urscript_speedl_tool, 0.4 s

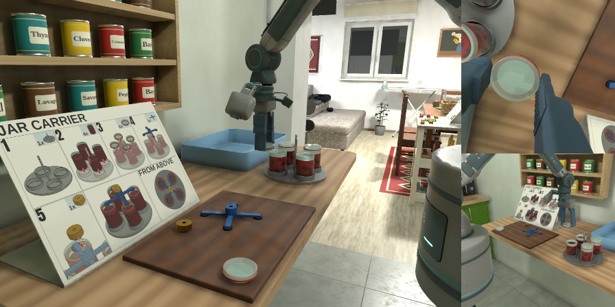R 90 229 983, 0 100 -1, -44 -1 -90, 57. Base. Camera 361, 0 25 97, 100 0 0

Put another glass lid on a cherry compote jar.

speedl(in_tool([0.020, -0.207, -0.018, 0.00, 0.00, 0.00]), a=5)
rq_move(127)
set_base([0.000, 0.000, 0.000])
